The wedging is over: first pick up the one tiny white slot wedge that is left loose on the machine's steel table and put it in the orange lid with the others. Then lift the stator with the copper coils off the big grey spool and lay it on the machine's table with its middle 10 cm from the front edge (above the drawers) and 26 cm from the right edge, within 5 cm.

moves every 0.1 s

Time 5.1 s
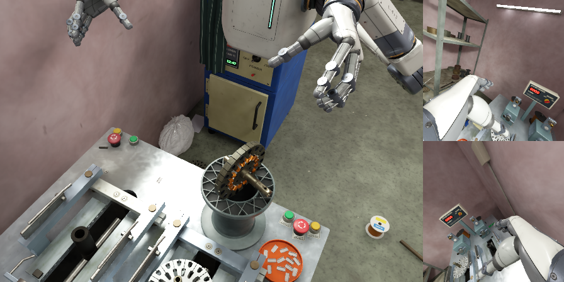C549 R441611429531539413405505468096t515488623i521606624m504606625r487607622l472604602e439617541 L533584357426549454458520589096t515512623i521394624m504394625r487393622l472396602e607614400

hold
Lm500502500
Li498500500m500519499r500511501l500502501
Li496500500m500544485r500542494l502524507
Li495500500m502555462r502563467l506554496
Lm502541456r503551448l507561468
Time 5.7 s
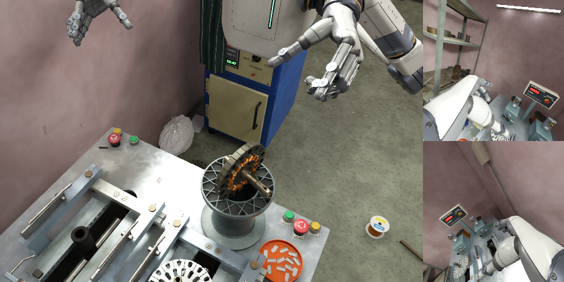C549 R441611429531539413405505468096t515488623i521606624m504606625r487607622l472604602e439617541 L533584357426549454458520589076t515512623i517395624m505448599r488450602l476438606e607614400

Li498500500m502517469l505539455
Ll501511465
Lm500501494l500500486
Lt500499500i500501500m500500496r500499495l500499493
L495506502499503496500t500488501i500511501
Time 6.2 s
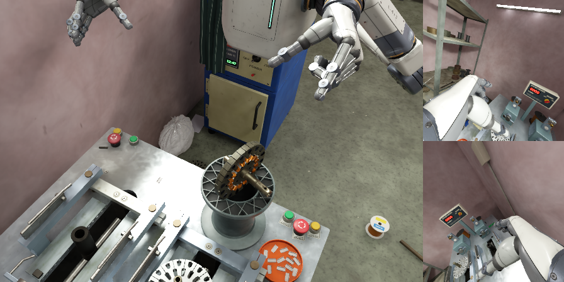C549 R441611429531539413405505468096t515488623i521606624m504606625r487607622l472604602e439617541 L533584357426549454458520589071t515512623i516395624m506456576r490461569l478462562e607614400

L488514504498507490500t500486501i500512501
L480523507497511484500t500487499i500515495
L475529509496514480500t500489493i500514488
L472533510495516478500t500487485i500513483
L472533511495517478500t501489485i501510488
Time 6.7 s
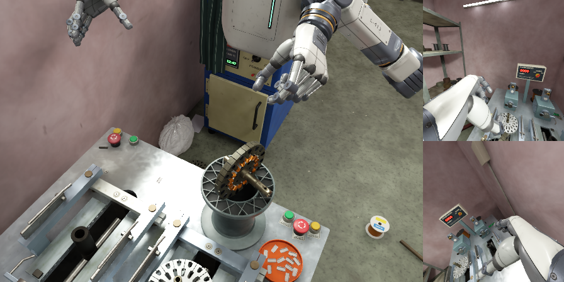C549 R441611429531539413405505468096t515488623i521606624m504606625r487607622l472604602e439617541 L521600362437570467491536593034t516487614i516421610m506456575r490460566l478461559e605616399

L472534511495518478500t501489489i501510494
L471535512494518479500t501486495i501510499
L471537512493519480500t501492498i500501499
L471539513493520481500t501493498i501504498m500501498r500500498l501499499
L472540513493520482500t500501500i500505500m500500499r499500500l501500500e490507498
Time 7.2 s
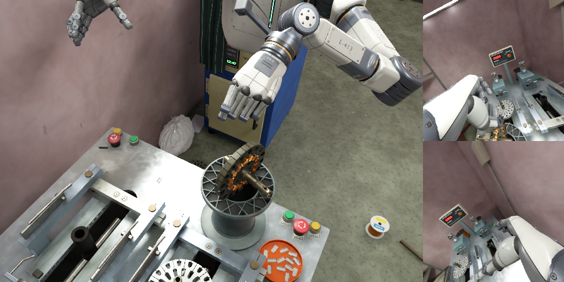C549 R441611429531539413405505468096t515488623i521606624m504606625r487607622l472604602e439617541 L506620369457587476538541583015t517474606i517430606m506456574r490460565l479461559e598619397

L473541513493521483500t500496500i500504501r500500501l500500501e490506498
L473543514493523485500t500500501i500504501m500500501r500500501l500500501
L474543514493523487500t500497500i500502500
L474544515492524488500t500500499i500503499r500500499
L475545515492525489500t501491496i502510495m500500498r500500497l500500498
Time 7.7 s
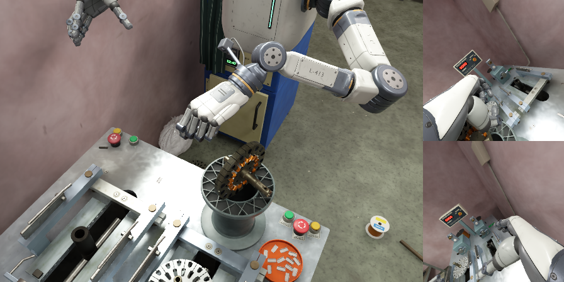C549 R441611429531539413405505468096t515488623i521606624m504606625r487607622l472604602e439617541 L492644377472593478578536551010t517472606i518436607m506457574r490460566l479461560e592625397

L476546515492525490500t501500500i500501500m500499500r500500499l501500500
L477547515492525490500t501496499i501504499m500500499r500500499l500500499
L477546515493526491500t500503502i499495503m500500501r500500501l500500501
L477546515493526491500m500500501r500500501e479502498
L477545516492525491500
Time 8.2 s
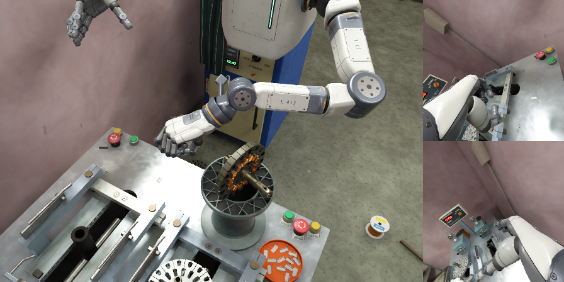C549 R441611429531539413405505468096t515488623i521606624m504606625r487607622l472604602e439617541 L480669385478595477597523504009t518470606i518436608m506456574r490460566l478461559e583629397

L477546516491525490500
L478544515492524490500
L479543515492524490500
L482538512492521492500
L487530509493516493500
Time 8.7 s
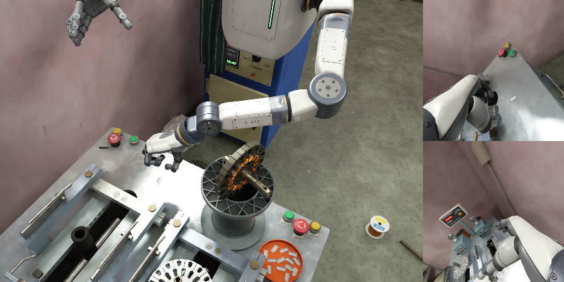C549 R441611429531539413405505468096t515488623i521606624m504606625r487607622l472604602e439617541 L470690392484594472593506464009t518470606i518436608m506456574r490460566l478461559e565631398

L493520506496510495500
L498508502498504498500
L500501500
hold
hold
hold
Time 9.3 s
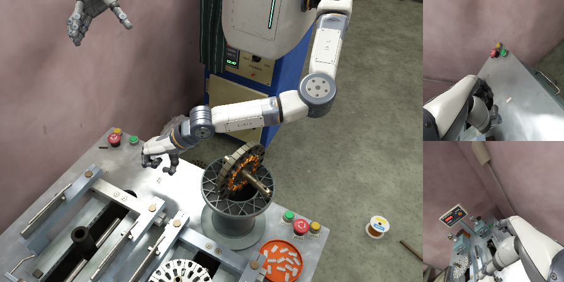C549 R441611429531539413405505468096t515488623i521606624m504606625r487607622l472604602e439617541 L468695393485594469590500456009t518470606i518436608m506456574r490460566l478461559e560633400

L498513500500501500500
L496526501
L496529502500501500500
L497524501
L499518500500501500500
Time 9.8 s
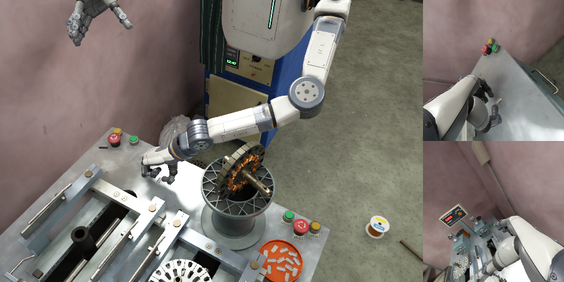C549 R441611429531539413405505468096t515488623i521606624m504606625r487607622l472604602e439617541 L466707394485594470589500454009t518470606i518436608m506456574r490460566l478461559e556638404

L500514500
L499508500
hold
L501504501500500500500
Li499498501
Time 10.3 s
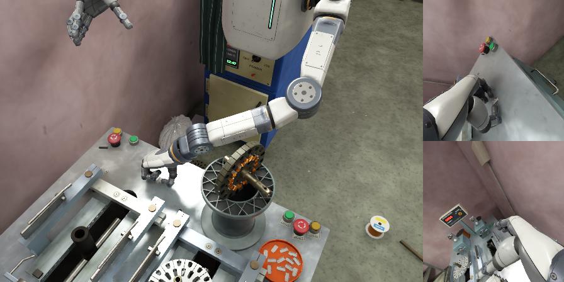C549 R441611429531539413405505468096t515488623i521606624m504606625r487607622l472604602e439617541 L466709394484594470589501454009t517470606i518437607m506456574r490460566l478461559e555640405

hold
Lt500501501i499497502
L501503500
Lt500496501i500503502
hold
L501503500t500496500i500504501
Lt500497500i500505501
hold
